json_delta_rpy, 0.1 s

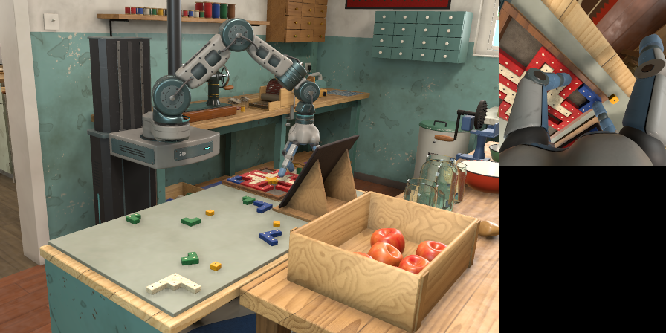R 469 250 54, 1 0 -100, 100 1 1, 62, tips 0 -41 157, 117 0 144, 0 40 158, -119 0 143. Base. Camera 1306 -1052 507, -61 74 -28, 77 64 3

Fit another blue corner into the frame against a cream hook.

{"arm": {"position": {"x": 0.1, "y": -0.6, "z": -2.6}, "ring": {"ring_x": -1.2, "ring_y": 0.0, "ring_z": -0.4}}}
